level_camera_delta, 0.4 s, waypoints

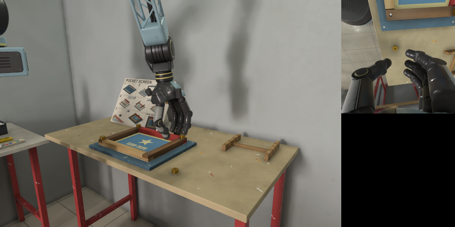R 0 273 829, 12 99 1, 71 -10 70, 34, tips 0 -30 176, 30 27 178, 0 28 178, -30 28 178. Camera 433, -1 25 97, 100 2 0

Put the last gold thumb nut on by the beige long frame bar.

R508611492498491514501t500500500i500500500m500500500r500500500
